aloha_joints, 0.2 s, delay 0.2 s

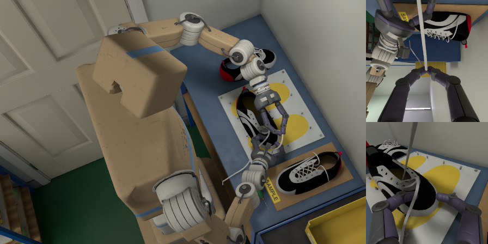R joints 12 18 -54 78 -2 -8 120, 422 -29 39, 63 63 -46, 65 -75 -13, 33, tips 0 -25 130, 0 24 130. L joints 58 18 -79 72 -32 19 -42, 427 -69 205, 2 -92 -40, 100 4 -4, 0, tips 0 6 147, 0 -6 148. Torso joints 620. Base. Camera 51 -580 1660, 5 43 -90, 92 -37 -12
[1.017, 0.308, -1.383, 1.256, -0.554, 0.327, -0.741, 0.00, 0.000, 0.006, 0.147, 0.000, -0.006, 0.148, 0.212, 0.315, -0.946, 1.357, -0.029, -0.147, 2.096, 0.26, 0.000, -0.025, 0.130, 0.000, 0.024, 0.130, 0.620, 0.000, 0.000, 0.000]

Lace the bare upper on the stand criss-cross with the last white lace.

[1.012, 0.311, -1.385, 1.258, -0.551, 0.328, -0.745, 0.00, 0.000, -0.008, 0.140, 0.000, 0.014, 0.138, 0.213, 0.312, -0.948, 1.351, -0.026, -0.146, 2.093, 0.27, 0.000, -0.026, 0.130, 0.000, 0.024, 0.130, 0.620, 0.000, 0.000, 0.000]
